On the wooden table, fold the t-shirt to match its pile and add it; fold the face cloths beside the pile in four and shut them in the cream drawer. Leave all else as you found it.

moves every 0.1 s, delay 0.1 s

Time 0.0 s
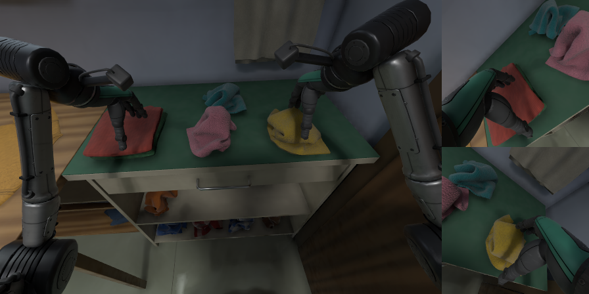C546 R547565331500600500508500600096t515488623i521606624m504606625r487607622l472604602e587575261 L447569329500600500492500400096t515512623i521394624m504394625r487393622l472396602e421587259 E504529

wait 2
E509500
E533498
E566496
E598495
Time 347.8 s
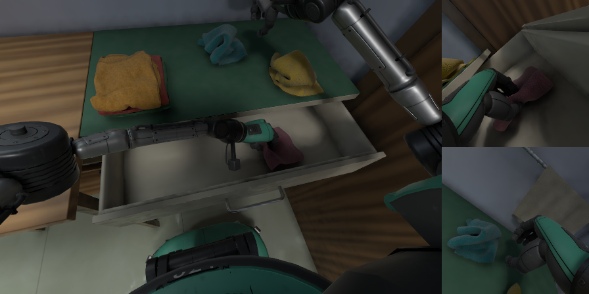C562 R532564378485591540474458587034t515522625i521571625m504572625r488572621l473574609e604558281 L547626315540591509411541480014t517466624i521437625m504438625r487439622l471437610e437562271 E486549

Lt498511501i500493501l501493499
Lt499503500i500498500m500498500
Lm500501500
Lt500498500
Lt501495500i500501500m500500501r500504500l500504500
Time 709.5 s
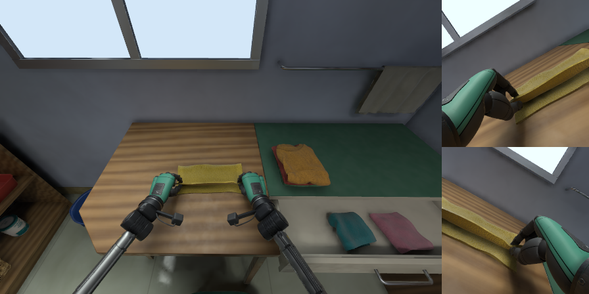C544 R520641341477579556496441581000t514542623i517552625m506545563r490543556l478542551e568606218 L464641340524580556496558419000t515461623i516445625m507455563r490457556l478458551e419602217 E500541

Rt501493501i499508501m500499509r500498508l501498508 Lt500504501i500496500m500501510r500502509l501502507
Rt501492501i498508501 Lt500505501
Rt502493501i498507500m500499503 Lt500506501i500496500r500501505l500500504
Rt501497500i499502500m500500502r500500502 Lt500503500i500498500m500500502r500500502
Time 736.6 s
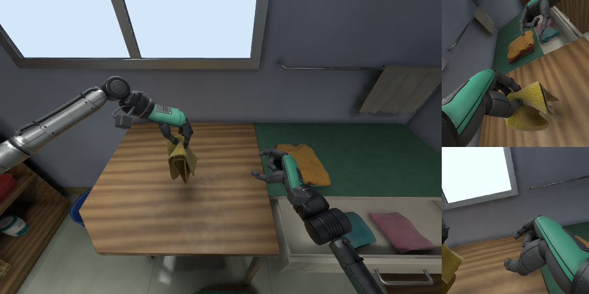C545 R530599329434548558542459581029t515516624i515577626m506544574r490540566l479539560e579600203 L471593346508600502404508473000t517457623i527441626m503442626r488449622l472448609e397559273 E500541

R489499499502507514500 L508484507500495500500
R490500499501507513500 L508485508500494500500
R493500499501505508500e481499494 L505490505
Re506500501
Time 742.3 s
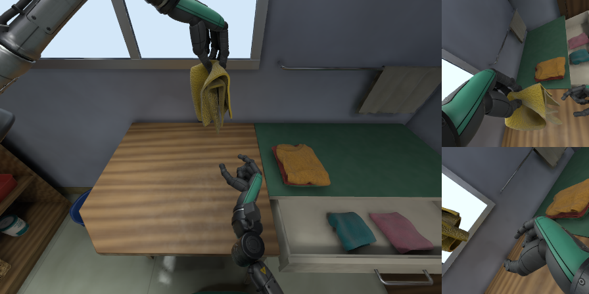C544 R510596328445500584584500555031t515515624i515579625m506544574r490540566l479539560e558604203 L498536345508600505415509448000t516456623i528444626m503442626r488449622l472448609e414534291 E500541

L504493496
hold
hold
hold
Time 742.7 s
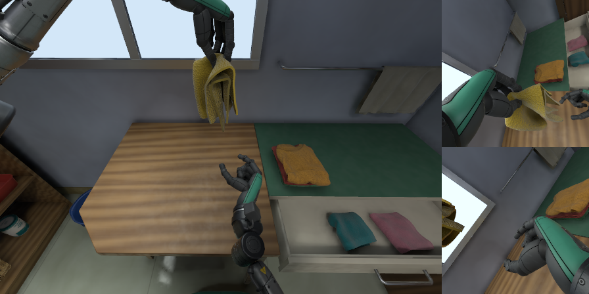C544 R510596328445500584584500555031t515515624i515579625m506544574r490540566l479539560e558604203 L500533343508600505415509448000t516456623i528444626m503442626r488449622l472448609e415532291 E500541

hold
hold
hold
hold
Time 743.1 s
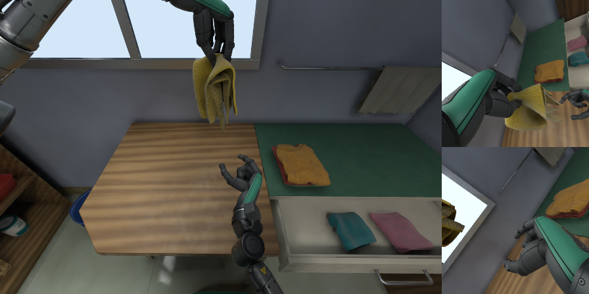C544 R510596328445500584584500555031t515515624i515579625m506544574r490540566l479539560e558604203 L500533343508600505415509448000t516456623i528444626m503442626r488449622l472448609e415532291 E500541

hold
hold
hold
hold
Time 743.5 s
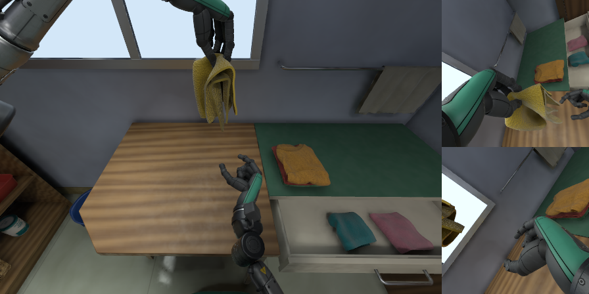C544 R510596328445500584584500555031t515515624i515579625m506544574r490540566l479539560e558604203 L500533343508600504415509448000t516456623i528444626m503442626r488449622l472448609e415532291 E500541

hold
hold
hold
hold
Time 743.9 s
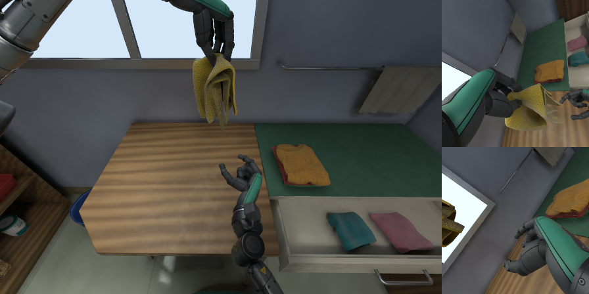C544 R510596328445500584584500555031t515515624i515579625m506544574r490540566l479539560e558604203 L500533343508600505415509448000t516456623i528444626m503442626r488449622l472448609e415532291 E500541

hold
R498500501499497498500e507501504
R497501502499493496500e516502508
R497502503499490495500e526502512
R497502504499487494500
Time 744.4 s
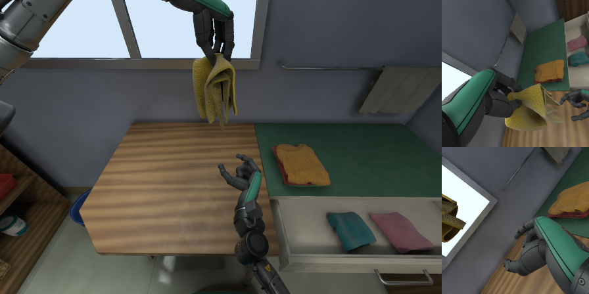C544 R509597329440503580580497560031t515515624i515579625m506544574r490540566l479539560e561604205 L500533343508600505415509448000t516456623i528444626m503442626r488449622l472448609e415532291 E500541

R496500504500486493500
R497499503501486493500
R497499503501486494500
R498499503502486494500
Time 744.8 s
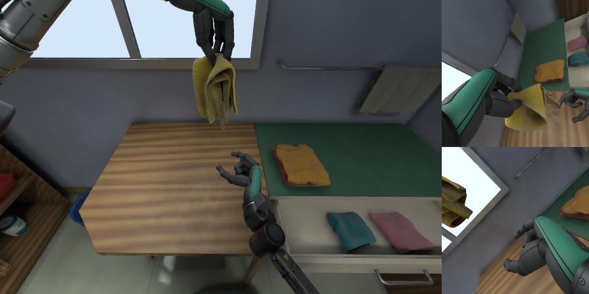C544 R507597330425510566565490575031t515515624i515579625m506544574r490540566l479539560e573604211 L500533343508600505415509448000t516456623i528444626m503442626r488449622l472448609e415532291 E500541

R499498503504486495500
R499497504505486495500
R500496504507487496500
R500495503508488497500
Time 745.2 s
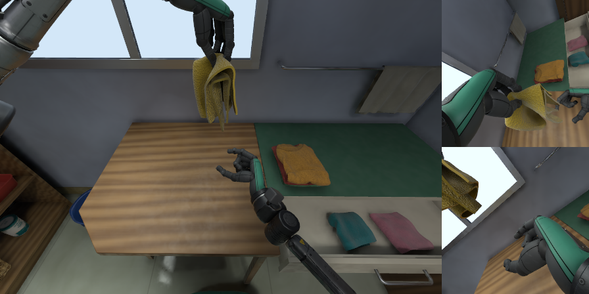C545 R506596331414512550547481586031t515515624i515579625m506544574r490540566l479539560e585601219 L500533343508600505415509448000t515456623i528444626m503442626r488449622l472448609e415532291 E500541

R501494503509488498500
R502492504511489498500
R503492504512491499500e472509495
R504492503513492501500e469509497
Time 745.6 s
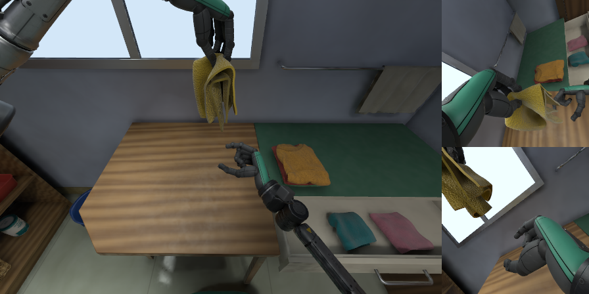C544 R506594332407509536531466589031t515515624i515579625m506544574r490540566l479539560e583603219 L500533343508600505415509448000t515456623i528444626m503442626r488449622l472448609e415532291 E500541

R505490503514494502500
R505490503514495502500
R506490504515496502500e484504510
R507490504515498503500e489503512
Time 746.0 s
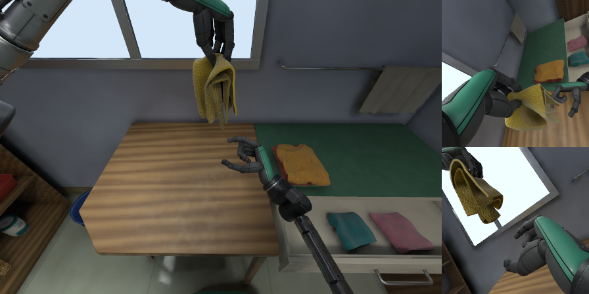C544 R508589333404500528524449583031t515515624i515579625m506544574r490540566l479539560e571606219 L500533343508600505415509448000t515456623i528444626m503442626r488449622l472448609e415532291 E500541

R508489504515500504500e490502512
R508489503515501505500e490501512
R508489503514502505500e491501512
R508490504514503504500e493501513 L500500499
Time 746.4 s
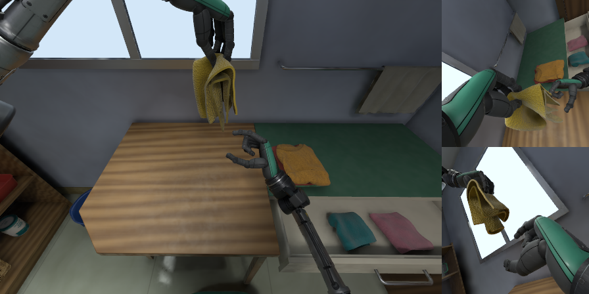C544 R512584335404488527528433569031t515515624i515579625m506544574r490540566l479539560e566607224 L500533343508600505415509448000t515456623i528444626m503442626r488449622l472448609e415532291 E500541

R508490504514504505500e494501513
R509491503513505505500e494500512
R509491503513505505500e494500512
R509491503513506506500e495499513
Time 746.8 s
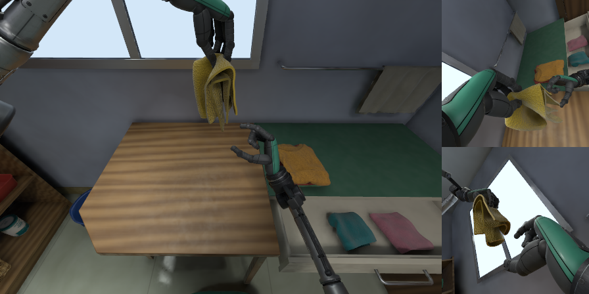C545 R516580336407476530536423552031t515515624i515579625m506544574r490540566l479539560e563607229 L500533343508600505415509448000t515456623i528444626m503442626r488449622l472448609e415532291 E500541

R509491503512507506500e495499512
R509491503512508506500e495499511
R510491503512508506500e496499512
R509491503511508506500e497498513
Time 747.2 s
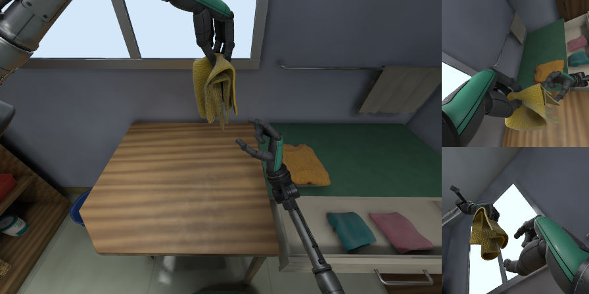C544 R520575338414462533548419532031t515515624i515579625m506544574r490540566l479539560e561607235 L500533343508600505415509448000t515456623i528444626m503442626r488449622l472448609e415532291 E500541

R509492502510509506500e497498511
R509492502510510507500e497498511
R509493502510510507500e497498511
R509492502509510506500e497497512
